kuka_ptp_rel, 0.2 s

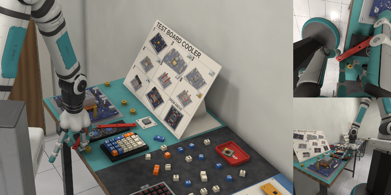R joints 32 20 142 0 18 72, 329 -170 21, 0 0 -100, -25 -97 0, 23, tips 0 -20 146, 111 -36 131, 12 16 146, -11 16 147, -112 -36 130. Torso joints 708. Base. Camera -953 -409 1085, 83 1 -56, 3 -100 4

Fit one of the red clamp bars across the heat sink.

GRIP(14.5)
SET_thumb({thumb_x 0.0, thumb_y 2.0, thumb_z 0.0})
SET_middle({middle_x -2.2, middle_y -2.7, middle_z 0.0})
SET_ring({ring_x 1.6, ring_y -2.2, ring_z -0.1})
